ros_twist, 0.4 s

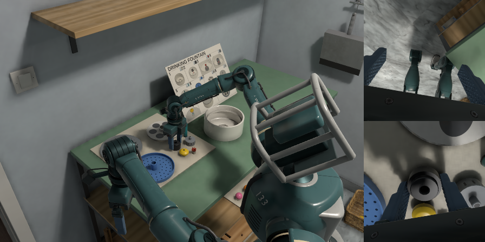R 446 -435 31, 0 1 -100, -46 -89 -1, 47. L 471 142 269, 0 0 -100, 0 -100 0, 110. Base. Camera 244 676 964, 12 -80 -58, -99 -15 0

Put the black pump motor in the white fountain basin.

right_twist: {linear: {x: 0.005, y: -0.001, z: 0.042}, angular: {x: 0.00, y: -0.01, z: -0.03}}
right_gripper: {position: 0.039}
left_twist: {linear: {x: 0.000, y: 0.000, z: 0.000}, angular: {x: 0.00, y: 0.00, z: 0.00}}
left_gripper: {position: 0.110}
cmd_vel: {linear: {x: 0.000, y: 0.000}, angular: {z: 0.000}}
